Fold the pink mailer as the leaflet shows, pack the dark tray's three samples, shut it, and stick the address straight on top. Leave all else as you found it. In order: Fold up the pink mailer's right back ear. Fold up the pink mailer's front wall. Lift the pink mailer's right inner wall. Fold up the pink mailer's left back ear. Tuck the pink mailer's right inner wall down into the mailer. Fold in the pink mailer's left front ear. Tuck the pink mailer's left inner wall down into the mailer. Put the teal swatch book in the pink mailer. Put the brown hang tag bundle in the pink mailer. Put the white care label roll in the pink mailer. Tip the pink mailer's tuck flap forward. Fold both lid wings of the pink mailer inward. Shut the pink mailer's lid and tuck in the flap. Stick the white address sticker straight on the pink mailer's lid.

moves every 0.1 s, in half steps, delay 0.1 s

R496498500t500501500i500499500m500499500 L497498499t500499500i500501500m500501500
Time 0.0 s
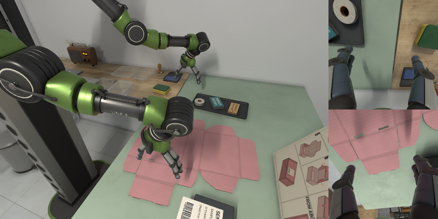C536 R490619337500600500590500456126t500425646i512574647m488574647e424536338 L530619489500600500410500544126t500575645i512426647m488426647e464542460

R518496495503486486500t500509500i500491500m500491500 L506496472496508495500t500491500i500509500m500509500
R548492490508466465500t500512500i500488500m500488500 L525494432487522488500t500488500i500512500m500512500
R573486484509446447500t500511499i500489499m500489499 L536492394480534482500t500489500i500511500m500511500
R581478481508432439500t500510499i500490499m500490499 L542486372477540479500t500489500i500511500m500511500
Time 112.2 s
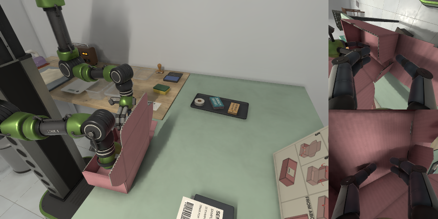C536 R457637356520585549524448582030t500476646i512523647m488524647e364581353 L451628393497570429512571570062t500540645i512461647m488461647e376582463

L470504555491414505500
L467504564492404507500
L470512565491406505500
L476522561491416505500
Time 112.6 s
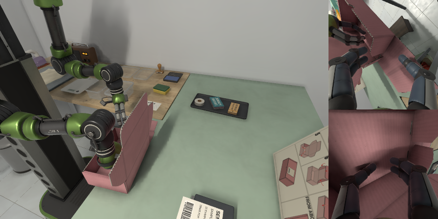C536 R457636356520585549524448582030t500476646i512523647m488524647e364581353 L447628403529568433476573564069t500544645i512457647m488457646e361579473

L488548547493442505500
L505566530497468503500
L531558507
L550532489500498500500
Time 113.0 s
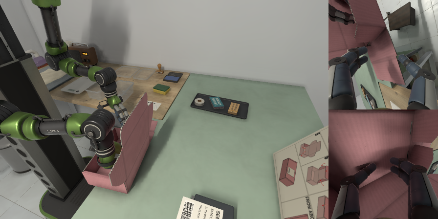C536 R457636356520585549524448582030t500476646i512523647m488524647e364581353 L448637409544567440459574553070t500544645i512457646m488457646e356577475

L541486484504516494500
L518446485508536488500
L493420483512554480500
L481410478512566476500
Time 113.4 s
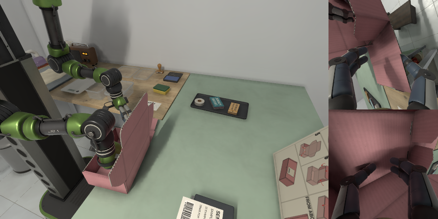C536 R457636356520585549524448582031t500476646i512523647m488524647e364581353 L452632406538567436472574561071t500545645i512457646m488457646e360579472

Rt500489501 L472412466511572474500
R496508500 L466416455511576472500t500498500
L461424444508576471500
L458434435506576472500t500497500
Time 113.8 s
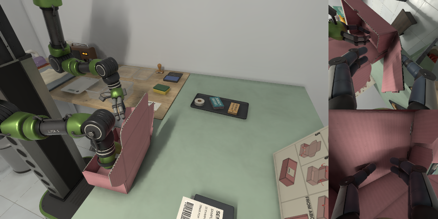C536 R457637356520585549524448582031t500475645i512523647m488524647e364581353 L447618399520567428511571569071t500546645i512457646m488457646e362579473

L455448427504574473500
L458464431502570473500t500499500i500504500m500504500
L475486473505552479500i500505500m500505500
L496506523507530484500i500505500m500505500
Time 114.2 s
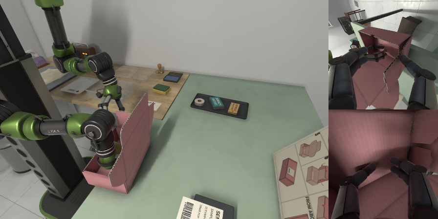C536 R457637356520585549524448582031t500476645i512523647m488524647e364581353 L440612389501567426547565560069t500546645i512460647m488460646e366580474

Rt500490503 L512526560510512487500t500499500i500505500m500505500
L518540574511504489500t500496500i500502500m500502500
L518554574513500490500t500494500i500503500m500503500
L518562574512500493500t500492500i500504500m500504500
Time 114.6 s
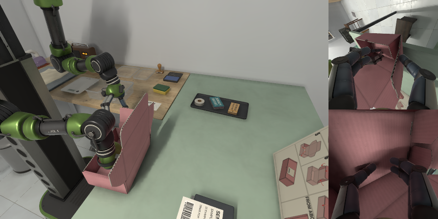C536 R457637356520585549524448582030t500476646i512523647m488524647e364581353 L443617400501571430554558561062t500543645i512464647m488464647e360578474

L512568581509502495500t500492499i500505499m500505499
L510568593506504498500t500492499i500507499m500507499
L516556603501506504500t500492499i500507499m500507499
L529540609498504511500t500498501i500502501m500502501
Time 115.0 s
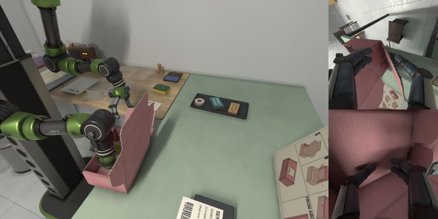C536 R457637356520585549524448582030t500476646i512523647m488524647e364581353 L445628414500574432556556561045t500533644i512471646m488471646e354577470

L552524600493496526500t500492501i500508501m500508501
L572514586491484542500t500489501i500503501m500503501
L588510571489476554500t500490500i500505500m500505500
L593508556488474556500t500495500i500505500m500505500
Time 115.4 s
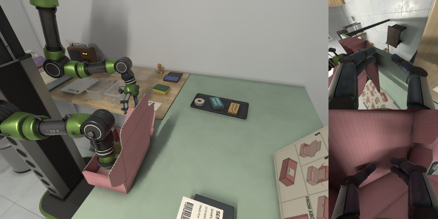C536 R457636356520585549524448582030t500476646i512523647m488524647e364581353 L455632429491569428540568561030t500523646i512475647m488475647e367581459

L592502522491480542500t500496500i500505500
L584498489i500505500m500505500
L557496476t500494498i500504499m500504499
R494508500502500499500 L529498480501500504500t500499500i500502500m500502500
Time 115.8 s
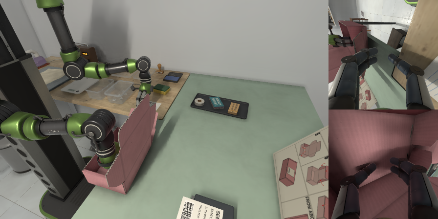C536 R457636356520585548524448582030t500476646i512523647m488524647e364581353 L468632431485563424522577560020t500518645i512481646m488481647e387583459

hold
Lt500502501
Rt500490502
hold
L506502493500502500500
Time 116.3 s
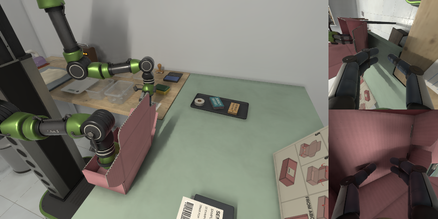C536 R457636356521585549524447582030t500476646i512523647m488524647e364581353 L470632430484564425521577560020t500519645i512482647m488482647e388583459

L519506482500508500500
L523510470500510500500
L517508461500510500500
L507504463
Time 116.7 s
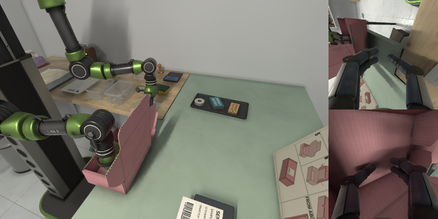C536 R457636356521585549524447582030t500476646i512523647m488524647e364581353 L473633426481564425524577559020t500519645i512482647m488482647e393582459

L499494470
L493470471499500496500t500503500i500498500m500498500
L486438458496500491500
L482420447497500486500t500505500i500495500m500495500
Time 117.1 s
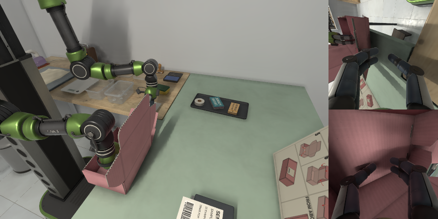C536 R457636356521585549524447582030t500476646i512523647m488524647e364581353 L472630420481564425526577559023t500521646i512481647m488481647e392582458

L479424441501500485500
L480438443504500488500
Rt500490501 L481448445504500488500
L481456445505498490500t500503500i500496500m500497500
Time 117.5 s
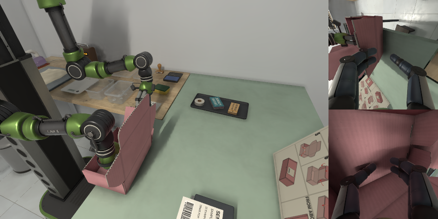C536 R457636356521585549524447582030t500476646i512523647m488524647e364581353 L470619411486566426532574560030t500524646i512478647m488477647e388583458

L479466441506498489500i500495500
L478472438506498489500i500497500m500497500
L477476436508498486500
L475482430511496483500t500503500i500496500m500496500
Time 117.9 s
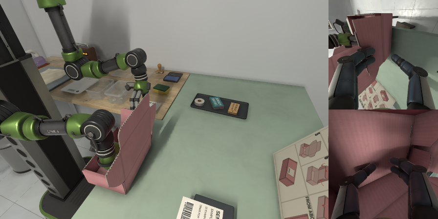C536 R457637356521585549524447582031t500475645i512523647m488524647e364581353 L467614401491570429535569563036t500527646i512474647m488474647e386583458

L473490425515494479500
L472502427525492475500t500505500i500493500m500495500
Rt500491503 L475512437531490475500i500493500
L480520454537488473500t500506500i500491500m500495500
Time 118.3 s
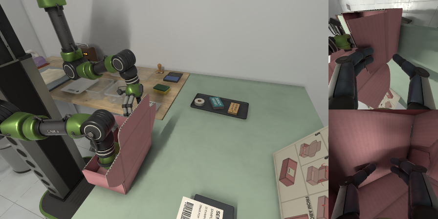C536 R457637356521585549524447582031t500475645i512523647m488524647e364581353 L463614390503578438540556573045t500532646i512469646m488470647e385583458

L485524472539486472500t500504500i500492500m500496500
L489528483539486474500t500504500i500491500m500496500
L490530491538484477500m500497500
L493532492535486480500
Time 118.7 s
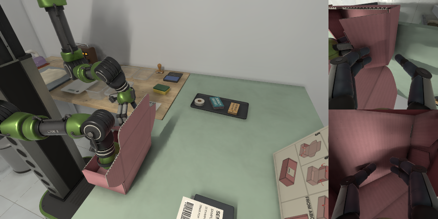C536 R457636355521585549524447582030t500476646i512523647m488524647e364581353 L461618387519588457540533585057t500536646i512459646m488465647e386583457

L492534490531486481500i500500501
L489540487521486488500t500496500i500509501m500504500
L487548484507484495500t500496499i500503500m500503499
Rt500490502 L487550484500484500500t500488497i500509499m500509498
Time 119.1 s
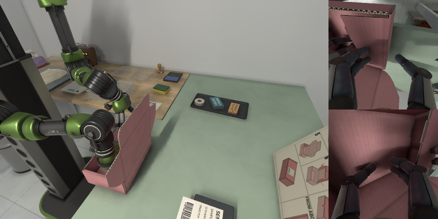C536 R457637355521585549524447582030t500476646i512523647m488524647e364581353 L460624385529591471535518592052t500534645i512462646m488467646e387582454

L490548485504490499500t500477493i500516497m500518496
L493542488510496498500t500481495i500515498m500515497
L495536491514500497500t500493499i500508500m500506500
L495538493514502497500i500503500m500502500
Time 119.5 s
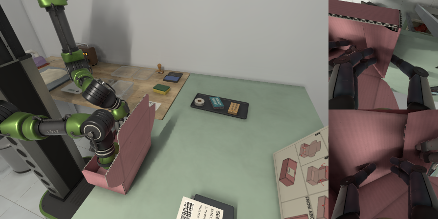C536 R457636355521585548524448582031t500475646i512523647m488524647e364581353 L459631384532592476531514594027t500521642i512474645m488480644e389582452

L497542493516504496500t500488498i500506500m500508499
L499538496516504496500t500485496m500509498
Rt500492502 L500530500t500484495i500507499m500509498
Rt500493501 L501520502t500484495i500509498m500508499
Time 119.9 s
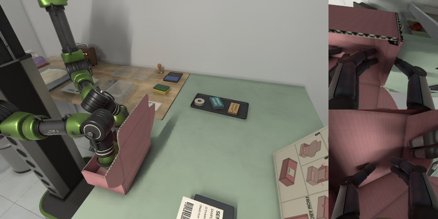C536 R457636355520585548524448582032t500474646i512523647m488524647e364581353 L459636384534593483532506594020t500518642i512479645m488483643e390582450

L500514504498502501500t500485495i500508498m500509499
Rt500494501 L501514508497504503500t500485495i500508498m500510498
L503514507493504505500t500485495i500510497m500512497
L504512509491504505500t500484495i500511497m500513497
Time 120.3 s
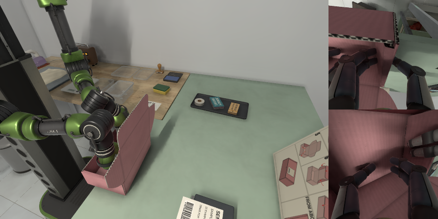C536 R457636355521585548524448582031t500475645i512523647m488524647e364581353 L459636384533592480534508594019t500516642i512478645m488482644e389582451

R497508503t500494502 L502512512490504506500
L503510514490506506500t500484494i500512496m500515496
Rt500494502 L502510512491506505500i500514496m500516495
Rt500494502 L504510511493504503500t500485494i500515495m500518494
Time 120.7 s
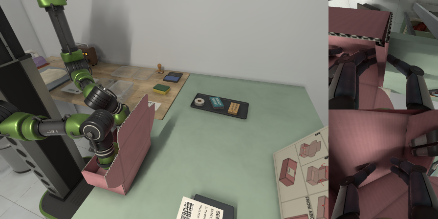C536 R457636355521585549524448582031t500475645i512523647m488524647e364581353 L460636385531591474536514592017t500513641i512477646m488481645e387583454

Rt500494502 Lt500485493i500517494m500519493
Rt500494502 Lt500485493i500518493m500521492
hold
L500508506t500484493i500519493m500522492
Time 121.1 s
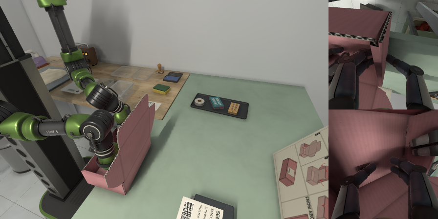C536 R457636355521585549524447582030t500476646i512523647m488524647e364581353 L460636386530591471537517591017t500513641i512477646m488480645e386583456

hold
Lt500483492i500520492m500523491
hold
L500508506503500501500t500487495i500515495m500518494
L497510497514494499500t500496499i500505499m500506499
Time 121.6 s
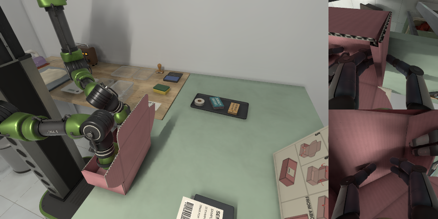C536 R457636355520585549524447582030t500476646i512523647m488524647e364581353 L460636386530591471537517591017t500513641i512477646m488480645e386583456

L491512488524490495500t500501500i500499500m500499500
L490512487522490496500t500502500i500498500m500498500
Lt500503502i500502500m500501500
L498502494502500499500t500489498i500511498m500510498
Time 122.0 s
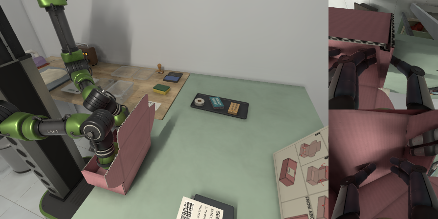C536 R457636355520585548524448582031t500476646i512523647m488524647e364581353 L459637385533592482533507594023t500517642i512475646m488478645e389582451

Rt500494501 L498500501496502501500t500478490i500519494m500519494
L500498504493504503500t500473486i500520493m500519493
L500498506491504504500t500473486i500519493m500518493
L500496506489504504500
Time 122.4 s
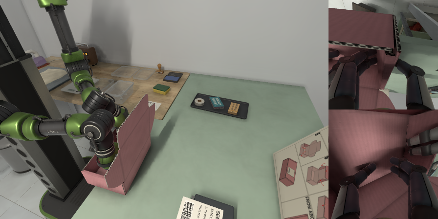C536 R457636355520585548524448582031t500475645i512523647m488524647e364581353 L459637385533592480534508594017t500516642i512480645m488483645e388582452

Rt500495502 L502496506489506504500i500516494
L501494504489506504500t500477488i500514495m500516494
R498504507 L501492504490504502500t500481491i500511497m500515495
R504484520 Lt500482491i500512496
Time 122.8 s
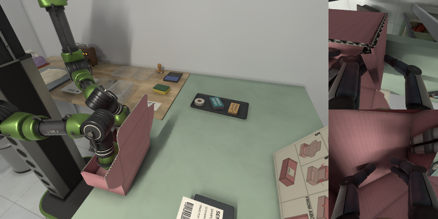C536 R457636355520585548524448582031t500476646i512523647m488524647e364581353 L459638386530592474536514592003t500508640i512487644m488487644e387583455

R509460533504500499500 L501492502496502500500t500481490i500514495m500517493
R520428540519504495500t500497501 Li500515494m500519492
R530402538534510489500t500502499 Lt500486493i500511496m500515494
R536396542548514486500t500504499 L498500501t500489495i500509497m500513495
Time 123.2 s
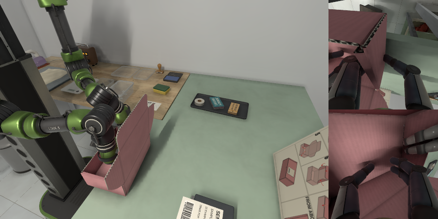C536 R459629360522582553524443579035t500471647i512523647m488523647e365580354 L460637386529591472537517592003t500507640i512486645m488487645e386583456

R538404554553514486500t500504499
R538422569551512487500t500503499 Lt500488495
R538442582544510487500
R535468589531508490500
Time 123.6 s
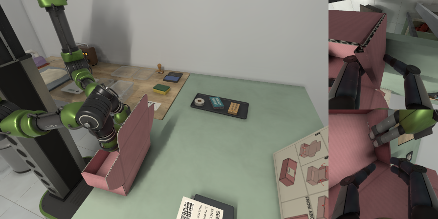C536 R465614370532563571525422558031t500475646i512523647m488523647e367580353 L460637386529591472537516592004t500507641i512486645m488487645e386583456

R530488587
R519498566
hold
hold
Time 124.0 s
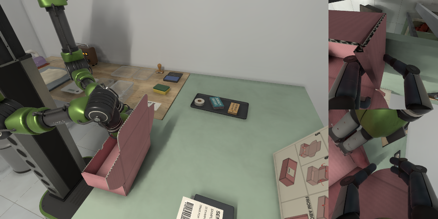C536 R470612382536555575524416549030t500476645i512523647m488523647e369580354 L460637386529591472537517592004t500507641i512486645m488486645e386583456

hold
hold
Lt500487494i500511497m500515495
hold
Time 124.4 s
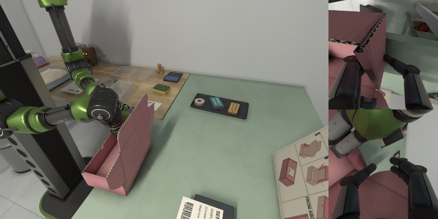C536 R470612383536554576523416549030t500476645i512523647m488523647e369580355 L460637386529591472537516592004t500507642i512486645m488486646e386583456

R499508498498498501500
R500526496494498502500
R502536493493496503500 Lt500485493i500512496m500516494
R500536496 L498502501
R499530496 L498504501
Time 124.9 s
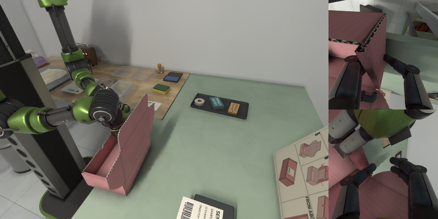C536 R471616382535557575524418552030t500476645i512523647m488523647e370579355 L460637386529591472537517591003t500507642i512486646m488487646e386583456

R497526497 L498506501
R496524495
R497526497t500495502 L498504501
R497522497t500491503 Lt500483490i500514494m500518491
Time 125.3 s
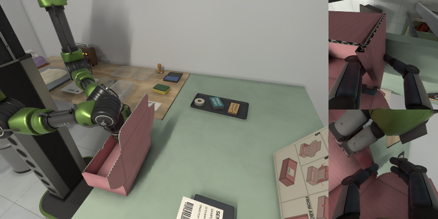C536 R471619382534557574523418552022t500484643i512523647m488523647e370579354 L460637386530591472537517591003t500507642i512486646m488487646e386583456

R497518499t500487504 L498504501t500480489i500516493m500520490
Rt500483505 Lt500478486i500519491m500522488
Rt500480506 L498504501
Rt500477506 Lt500479487
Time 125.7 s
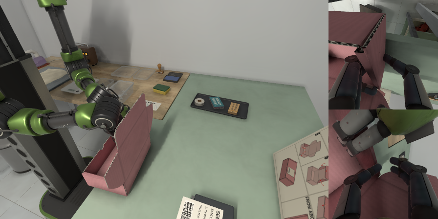C536 R470620381534557575523418552018t500488642i512523647m488523647e370579354 L460638386530591472537517591003t500506642i512486646m488487646e386583456

Rt500474506
Rt500472506
Rt500469506 Lt500481490i500517493m500520491
Rt500468506 L498506501t500486493i500513495m500517493
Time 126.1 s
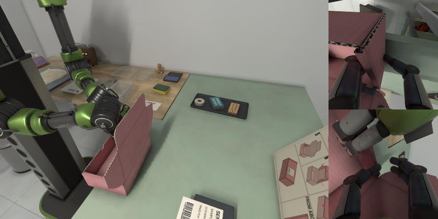C536 R470620381534557575523418552020t500487642i512523647m488523647e370579354 L460638386530591471537517591003t500506642i512486646m488487646e386583456

Rt500466506 Lt500489495i500510496m500514494
Rt500465505 Lt500491496i500509497m500513495
Rt500464504 L498506501t500492497i500508497m500512495
Rt500463504 Lt500494498i500507497
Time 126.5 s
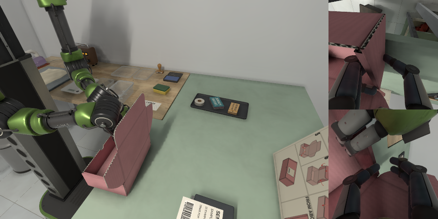C536 R470619381534557575523418552023t500484644i512523647m488523647e370579354 L460638386530591471537517592003t500506642i512485646m488486646e386583456

Rt500462503 Li500506497m500511495
Rt500461503 Lt500495498
Rt500461503 Li500506498m500510496
R498514501 L498504501t500489495i500511496m500516493
R499498503 L498500501t500480488i500519492m500523488
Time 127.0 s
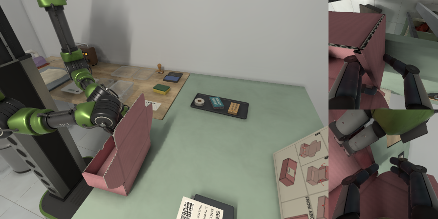C536 R471619381534557575523418552025t500481644i512523647m488523647e370579354 L460638386530591471537517591004t500507642i512485646m488486646e386583456

R499478503 L498498501t500479488m500524488
R498458501 Li500519491
R482448477509508501500t500462498i500508500m500507500 Lm500524488
R454448436523522499500t500470496i500513500m500512500 Lt500485492i500515493m500521490
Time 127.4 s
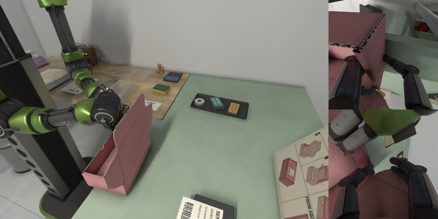C536 R471615382534558574524418552052t500455648i512523647m488524647e370579354 L460638386529591472537517591003t500506641i512486646m488486646e386583456

R429448399537536496500t500508499 Lt500488494i500513495m500518492
R413454375545542495500t500522501
R413454364547546495500t500522501
R420454360549546494500
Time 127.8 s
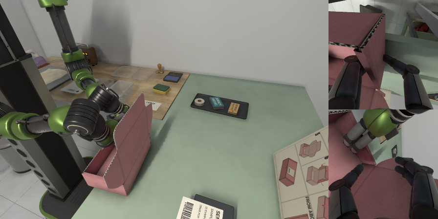C536 R461606366549542576531410530062t500456646i512535647m488535647e355582352 L460638386529591472537517591003t500506642i512485646m488486646e386583456

R425454356549546494500
R428456352549546494500
R435458349550548496500
R446460345550548496500
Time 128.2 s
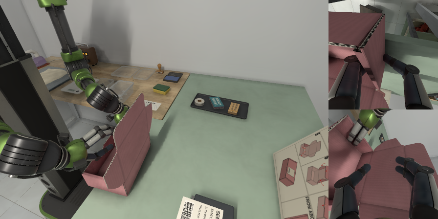C536 R449598342569520569532405496056t500463646i512536647m488535647e347583354 L460638386529591472537517591003t500506642i512485646m488486646e386583456

R461470367541538495500
R477482414525524497500
hold
R498496488
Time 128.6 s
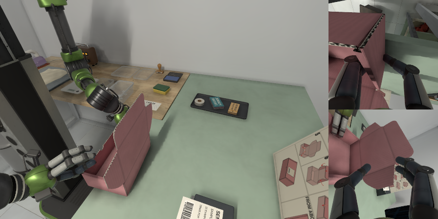C536 R444594322582506557527408471056t500463646i512536647m488535647e348583352 L460638386529591472537516592003t500506642i512485646m488486646e386583456

R499498498502502499500
R498498501
hold
B501500501
